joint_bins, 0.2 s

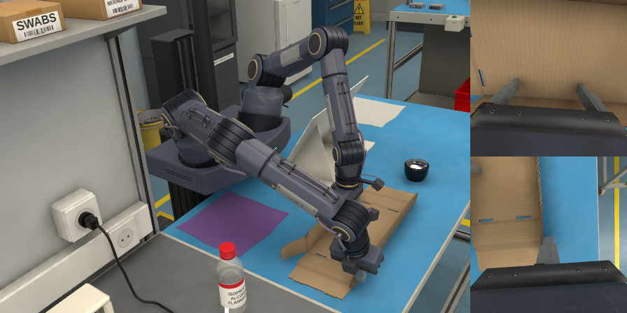R joints 23 74 25 47 -27 65 -95, 637 -240 42, -1 34 -94, 100 4 0, 0. L joints -26 71 -6 83 -22 37 44, 483 -19 15, 0 0 -100, 3 -100 0, 109. Torso joints 587. Base. Camera 1032 -1103 880, -59 66 -47, 77 63 -8

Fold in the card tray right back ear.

136 121 135 148 120 120 135 1 128 128 128 128 128 128 128 255 128 128 128 128
